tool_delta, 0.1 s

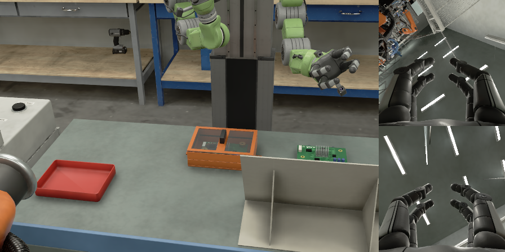R -13 283 1401, -28 -93 -25, 14 22 -97, 34, tips 18 -25 146, 18 25 147, -18 25 147, -18 -25 147. L 336 463 1037, -2 -35 -94, 84 -51 17, 28, tips 18 22 147, 18 -22 147, -18 -22 147, -18 22 147. Base. Camera 917, -3 50 86, 100 5 0

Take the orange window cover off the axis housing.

R443544485483475485501t500500500i500500500m500500500r500500500 L539448484529517516499i500501500r500500500
